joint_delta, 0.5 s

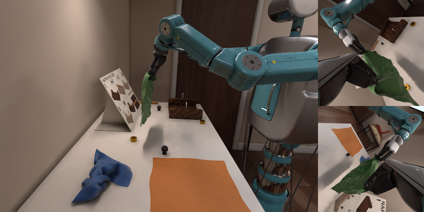R joints 85 17 -45 61 77 -80 -59, 641 -95 306, 37 0 -93, 7 100 2, 0, tips 16 38 124, 17 50 125, 4 47 124. L joints 84 12 -42 59 72 -81 -58, 642 67 307, 38 0 -93, -6 100 -2, 0, tips 14 -36 125, 20 -50 125, 3 -48 126. Torso joints 347. Base. Camera 605 895 436, 0 -95 -30, -100 -2 4

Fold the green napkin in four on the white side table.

R500500500500500500500501t501515494i503487495m501497498 Lt503479492i500511495m501508496
